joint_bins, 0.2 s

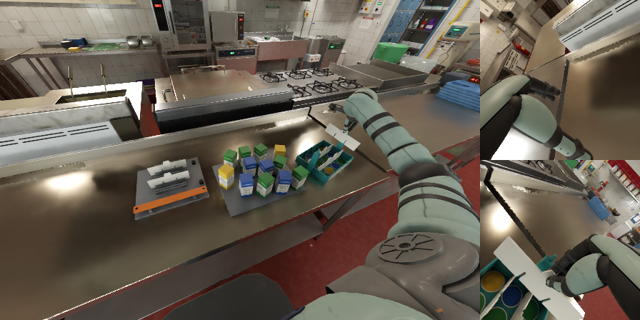R joints 30 72 -5 69 60 -96 95, 478 -696 175, 10 -9 -99, 24 -96 11, 0, tips 13 33 104, 17 44 105, 4 44 105. L joints 130 113 -112 110 -133 95 -148, 420 502 336, 0 0 -100, -77 -64 0, 81, tips 13 10 103, 18 -89 104, 3 -90 105. Torso joints 296. Base. Head -22 41. Camera 109 -32 567, 65 -28 -71, -37 -93 3

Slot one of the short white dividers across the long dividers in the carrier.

123 122 125 125 119 140 129 0 128 128 128 128 128 128 128 128 128 128 128 128 128 128 128 128 255 128 128 128 128 128 128 128 128 128 128 128 128 128 128 128
